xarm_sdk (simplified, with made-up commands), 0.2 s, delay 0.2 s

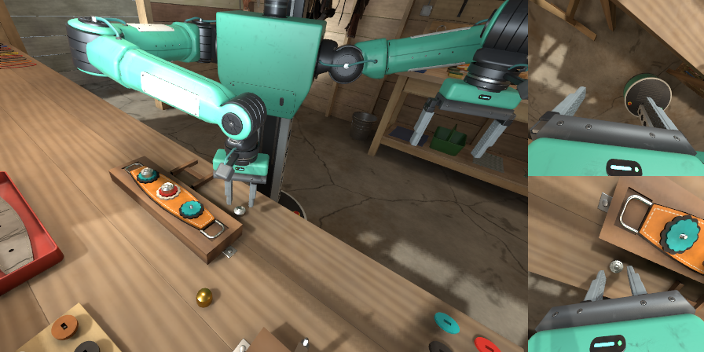R 544 75 43, 0 0 -100, 19 -98 -1, 41. L 414 474 216, 0 0 -100, 0 -100 0, 110. Base. Camera 938 207 430, -78 -16 -60, -27 96 8
right.set_servo_cartesian([544.3, 75.0, 43.2, -179.7, 0.1, 11.0])
right.set_gripper_position(313)
left.set_servo_cartesian([414.2, 474.2, 216.2, 179.9, 0.1, 0.0])
left.set_gripper_position(850)
base.move(0.0, 0.0, 0.0)

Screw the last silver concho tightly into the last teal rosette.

right.set_servo_cartesian([544.9, 74.8, 23.8, -179.7, 0.1, 11.0])
left.set_servo_cartesian([414.2, 474.1, 216.1, 180.0, 0.1, 0.0])
base.move(0.2, 0.1, 0.0)
